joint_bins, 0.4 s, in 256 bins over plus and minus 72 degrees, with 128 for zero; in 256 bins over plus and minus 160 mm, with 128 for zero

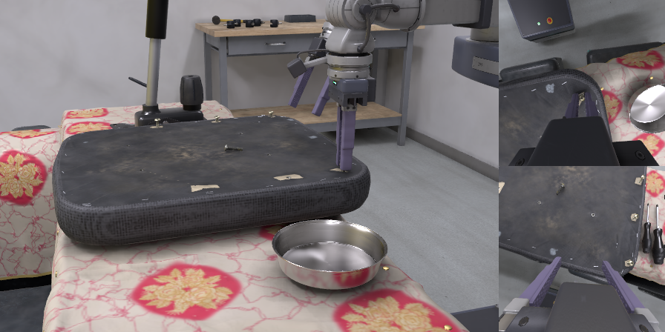R joints -12 21 26 0 -62 0, 596 -55 117, 46 10 -88, 21 -98 0, 80. L joints 6 92 98 0 -90 167, 637 228 89, 0 0 -100, 14 99 0, 12. Torso joints 698. Camera 1019 1029 378, -25 -91 -32, -96 27 -1

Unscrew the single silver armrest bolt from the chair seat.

128 128 128 128 128 128 255 128 128 128 128 128 129 29 128
